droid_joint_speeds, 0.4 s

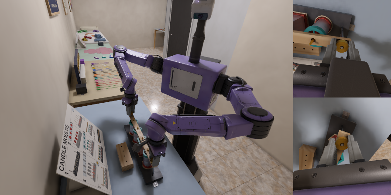R joints 123 65 50 135 67 87 126, 366 -221 142, 0 0 -100, -100 -6 0, 27. L joints 94 32 81 90 -57 -99 -121, 534 110 142, 0 0 -100, 48 88 0, 27. Torso joints 766. Base. Camera 872 341 718, -65 -55 -52, -66 75 3

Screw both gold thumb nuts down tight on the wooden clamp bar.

[0.00, 0.00, 0.00, 0.00, 0.00, 0.00, -0.01, 0.47, 0.00, 0.00, 0.00, 0.00, 0.00, 0.00, 0.00, 0.47, 0.000, 0.000, 0.000, 0.000]
